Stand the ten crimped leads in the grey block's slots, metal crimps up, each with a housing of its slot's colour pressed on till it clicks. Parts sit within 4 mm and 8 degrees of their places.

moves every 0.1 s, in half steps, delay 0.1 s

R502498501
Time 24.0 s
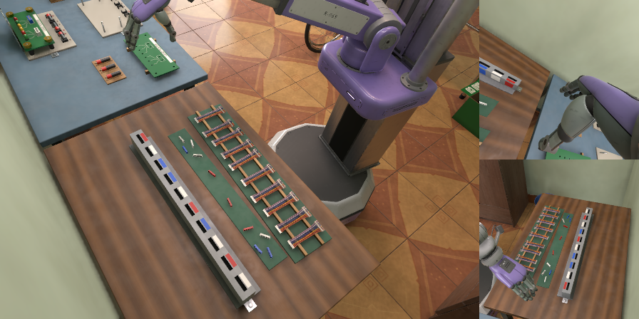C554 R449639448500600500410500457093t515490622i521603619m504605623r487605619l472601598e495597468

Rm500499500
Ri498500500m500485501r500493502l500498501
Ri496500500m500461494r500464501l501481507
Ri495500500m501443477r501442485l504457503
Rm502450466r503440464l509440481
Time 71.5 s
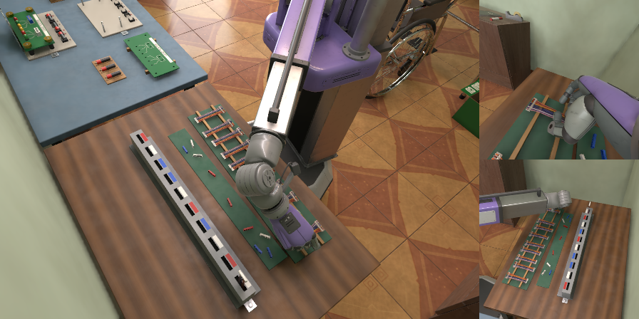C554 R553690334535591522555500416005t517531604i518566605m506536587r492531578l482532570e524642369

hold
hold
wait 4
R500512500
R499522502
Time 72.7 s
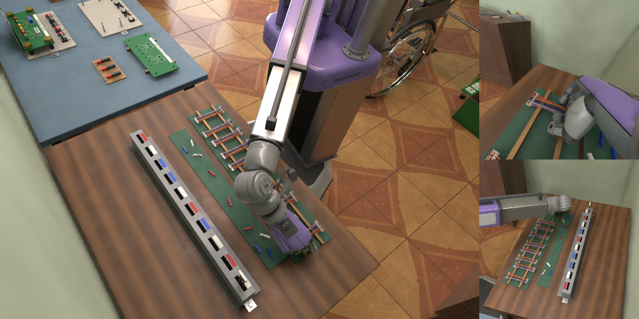C554 R553696334535591523555500417005t517531604i518566605m506536587r492531578l482532570e524647368

hold
Rt500501501i500498500
Rt500505500i501495499
hold
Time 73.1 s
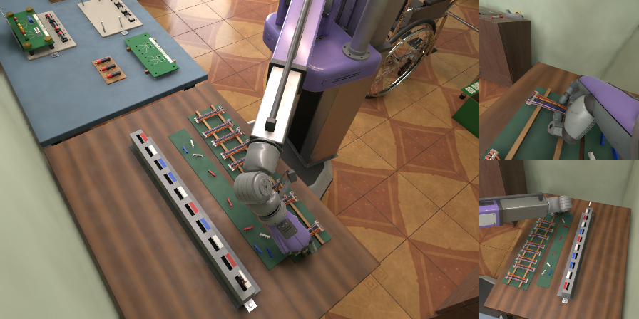C554 R553697334535591523555500417004t518531604i518564605m506536587r492531578l482532570e524648368

Ri501495499
Rt500499499i500499499m500500499r500500498l501500499
Rm500499497r500499497l501500498
Rt501501499i500499499m500499496r500499496l501500497
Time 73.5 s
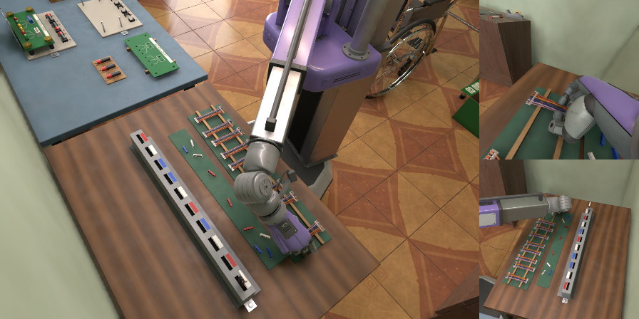C554 R553697334535591523555500417001t517533604i519561604m506536586r492531578l482532570e524648368

Rr500499496
Rm500499498l501500498
Rt500501499m500499498
Rr500500498
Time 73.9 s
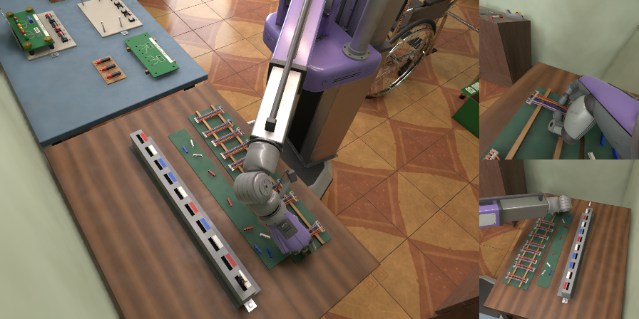C554 R553697334535591523555500417000t518533604i519561604m506535583r492530574l482532567e524648368

Rt499501499
R499494502
R499482502
R497466501496500505500
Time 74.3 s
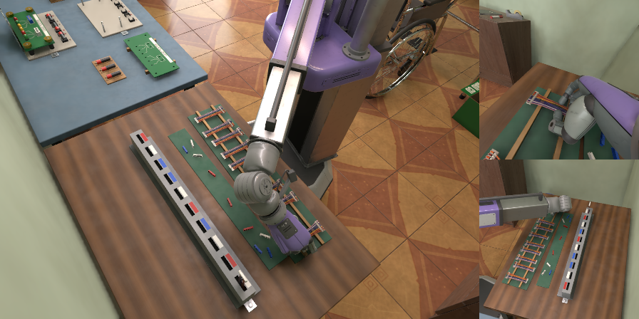C554 R553696334535591523555500417000t518533604i519562604m507534581r492530573l482532566e524648368

R496450501490500516500
R492442499483498526500
R486438497479496531500
R478440497478496535500
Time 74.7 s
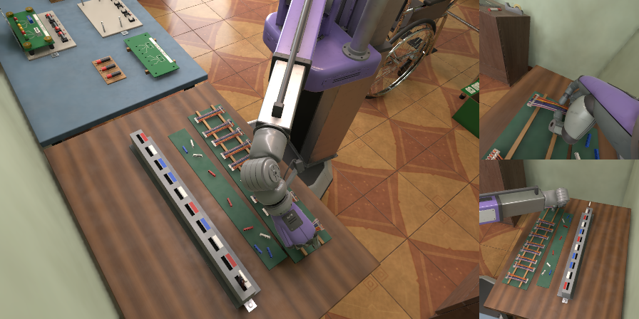C554 R551687334524596517556500417000t518534604i519562604m507534581r492530573l482532566e526639371

R473444493478496535500
R469448492476496534500
R465454490476496534500
R461456489476498534500
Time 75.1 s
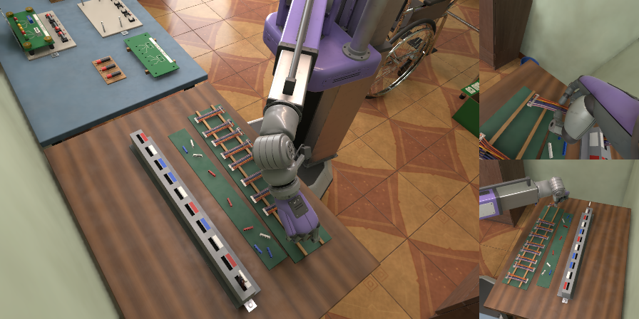C554 R545677332502600502558501418000t518534604i519562604m507534581r492530573l482532566e530627375

R458462488476498534500
R452466486476496534500
R450472485476496534500
R447476482476496534500
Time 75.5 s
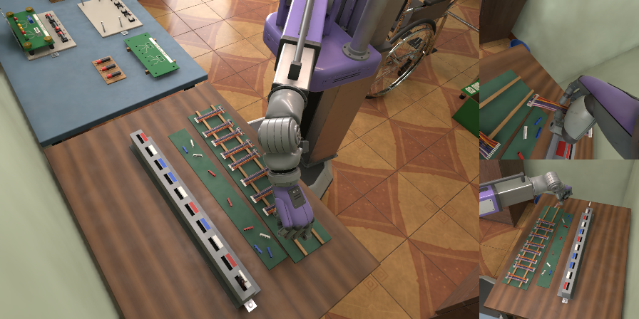C554 R537671329482598488559501419000t518534604i519562604m507534581r492530573l482532566e532621380

R447480482474498533500
R445484482474498533500
R447488482474498533500
R448492480476496534500
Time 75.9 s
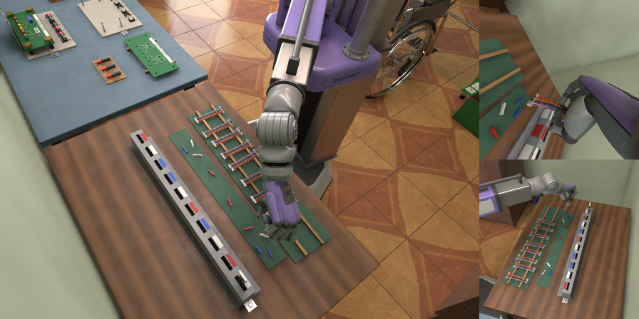C554 R524666324460587470560501420000t518534604i519562604m507534581r492530573l482532566e532621383

R446496478474496533500
R448502478474498533500
R448506478474498533500
R453510478475498532500
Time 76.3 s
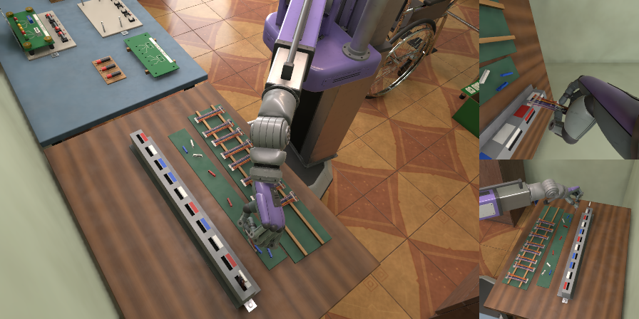C554 R515666319445572458562501421000t518534604i519562604m507534581r492530573l482532566e530626385

R457512477473496531500
R464514482476498528500
R471512486482498523500
R480510491489500515500
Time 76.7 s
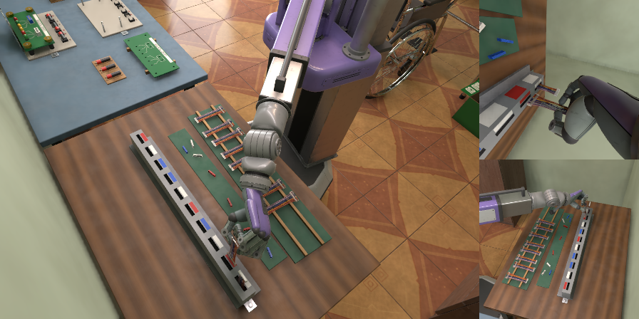C554 R505668314432550446563501422000t518534604i519562604m507534581r492530573l482532566e528635386

R491502497493500508500
R497500501
hold
hold
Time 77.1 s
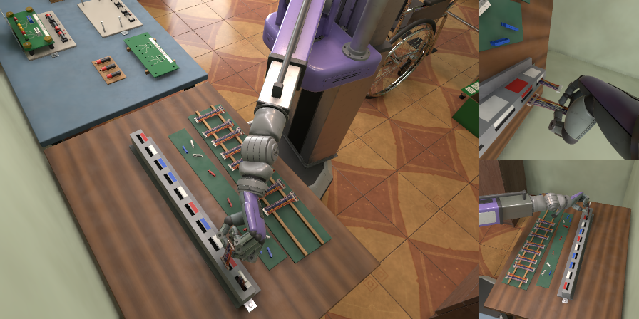C554 R503668313430543444563501422000t518534604i519562604m507534581r492530573l482532566e527639386

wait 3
R499500502510498489500i500498499
R499504502520498479500
R497508501519498481500
R499510502t500500501
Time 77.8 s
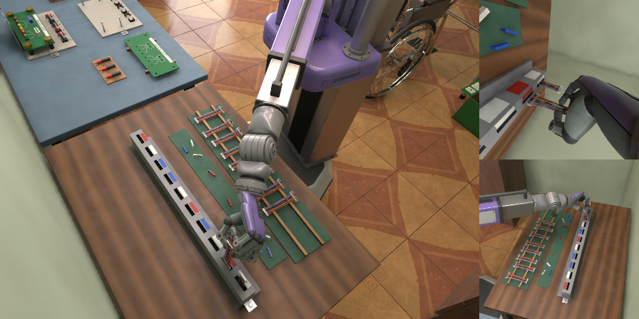C554 R504669313433551446564502423000t518534604i518562604m507534581r492530573l482532566e525637384

R501510503
R501508503
hold
Rt500501499i500497499
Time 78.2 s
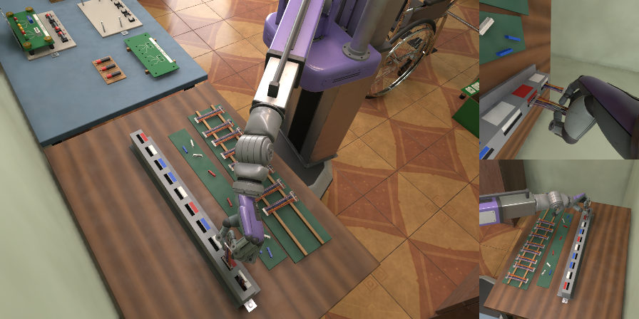C554 R504672313436556448564503423000t518533605i519561604m507534581r492530573l482532566e524637383

hold
hold
R499508502
R499520502
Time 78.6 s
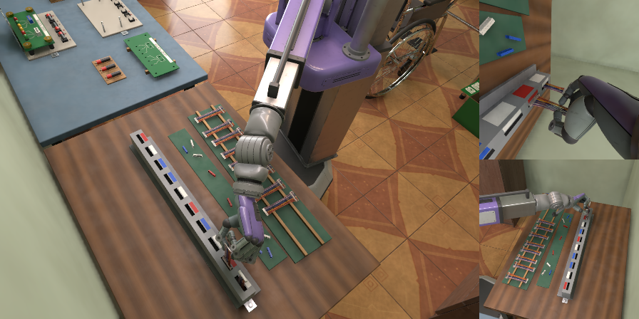C554 R504672313436556448564503423000t518533605i518561604m507534581r492530573l482532566e524637383

R499532502
R501536503499500502500
R501532503
R503526503497500503500
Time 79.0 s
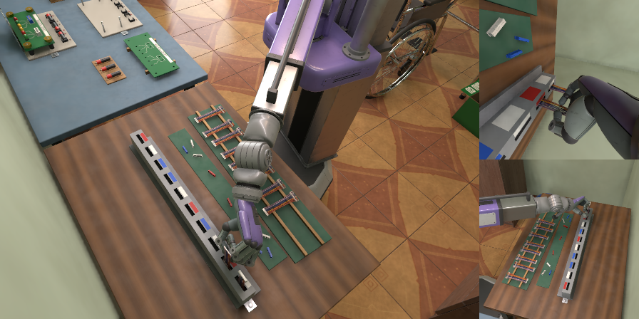C554 R503677313435556448564503423000t518533605i518561604m507534581r492530573l482532566e524641383

R501518503
R501510503i500498499
R499504502i500499500r500500499
Rt500499500i500501500r500500501
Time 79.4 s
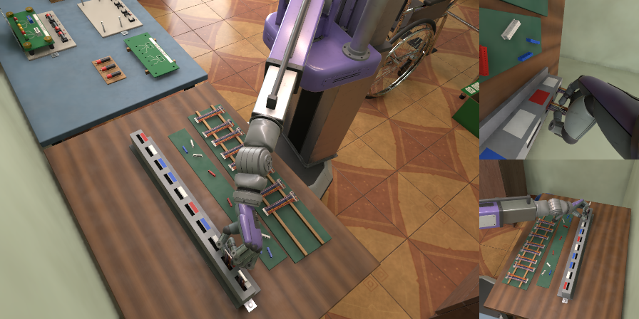C554 R504681313435554447564503423000t518533605i518561604m507534581r492530573l482532566e525646383

Rr499500500
Rt500498500i500501500r500500499
Rt500496500i499504501m500501502r500500501l500500502
Rt500495501i499506501m500501503r500501503
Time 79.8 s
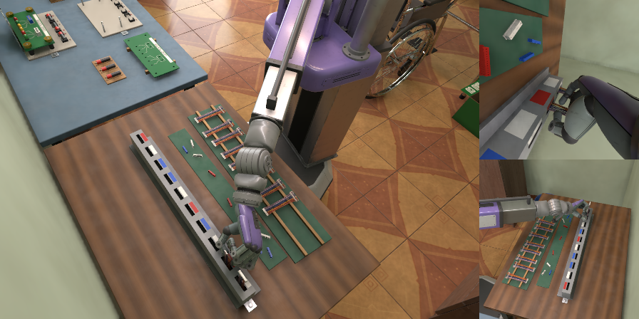C554 R504682313435554447564503423001t518532605i519562604m507534581r492530574l482532566e525646383

Rt500496500m500501503l500501503
Rm500501503r500501502
Rm500501503l500501502
hold
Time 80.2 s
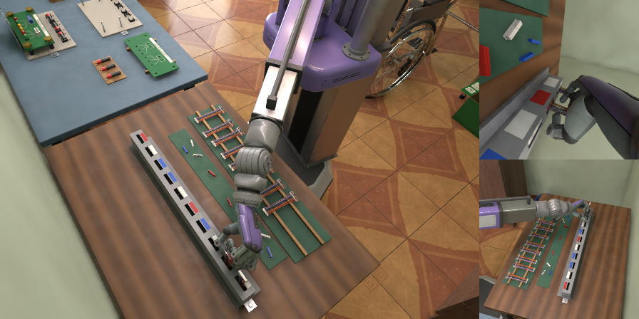C554 R504682313435554447564503423009t518527605i518568605m507535585r492531577l482532569e525646383

hold
R509494509l500500501
R518492516i500501500r499500500
R524490523504494495500
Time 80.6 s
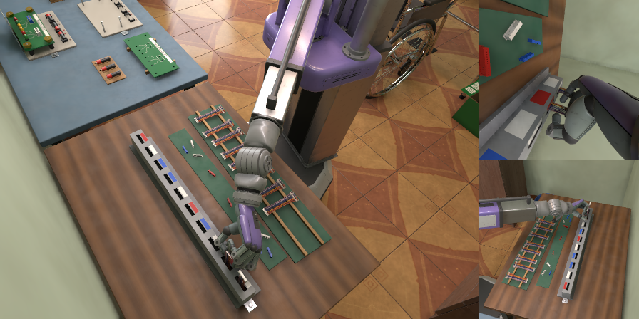C554 R504682313435554447564503423010t518527604i518568605m507536587r492532578l482532570e525646384

R523490527509486491500
R520490528515476486500
R520490530516470482500
R518492529519466481500
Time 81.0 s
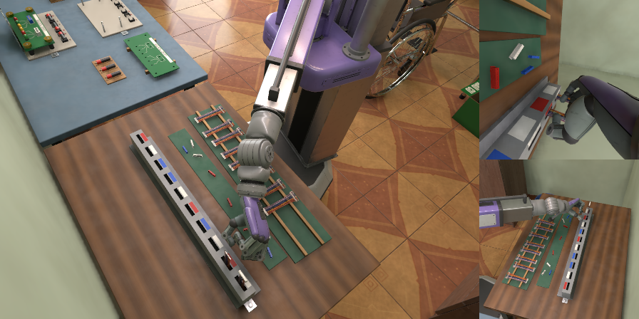C554 R508681317440559446568503427010t518527604i518569605m507536587r491532578l481532570e525642387

R515496530522466480500
R513498530523466482500l501500501
R511502531525468483500
R509504530524468485500
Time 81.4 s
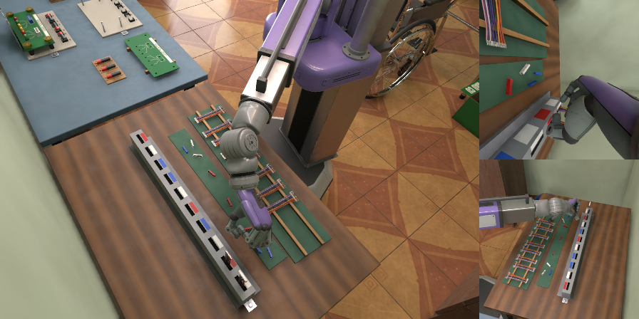C554 R513680323462573444584502446010t518527604i518569605m507536587r491532578l481532570e516637388

R507506530526468485500
R507508530526466485500
R505510529527466488500
R503510528529468489500
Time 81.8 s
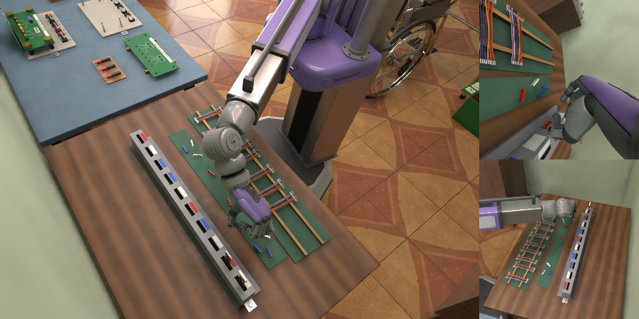C554 R516682329481585450594501466010t518527604i518569605m507536587r491532578l482532570e508635384

R504512527528468491500
R503514522530468493500
R504516520530468493500
R502516520531468496500
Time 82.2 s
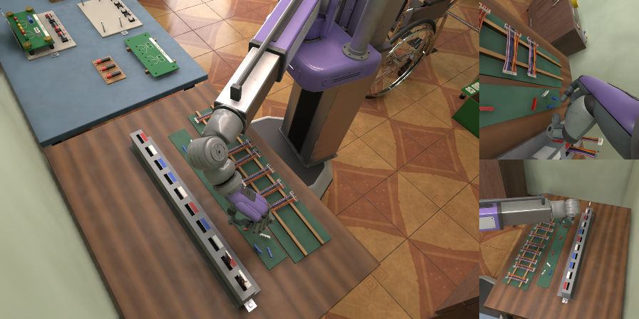C554 R517685335496593464599499487010t518527604i518569605m507536587r491532578l482532570e502635376

R503518518530468497500
R502518513530468499500
R501520509530468499500
R500520506530468499500
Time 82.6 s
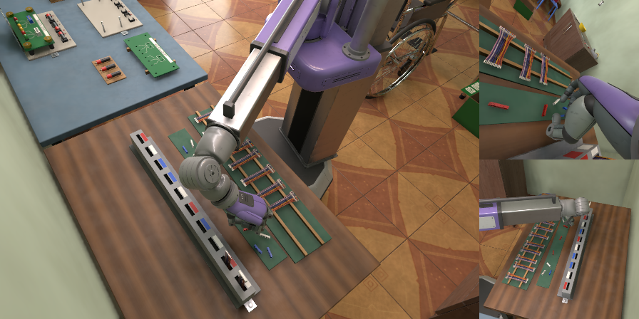C554 R518689338503598482600498508010t518527604i518569605m507536587r491532578l482532570e499637365

R501518504529470501500
R502510501520480503500
hold
R499498502502498501500
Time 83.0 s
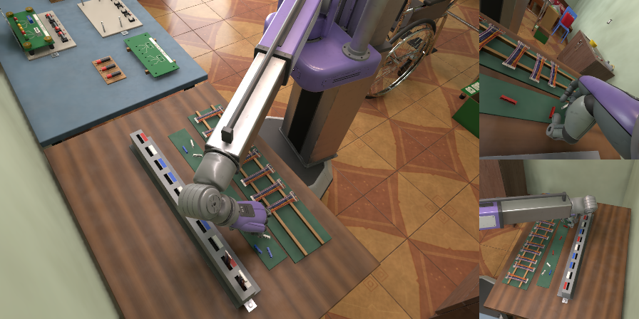C554 R518692340505600500597495526010t518527604i518569605m507536587r491532578l482532570e499640352

hold
R499498502
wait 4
R501510503500502500500
R501522503
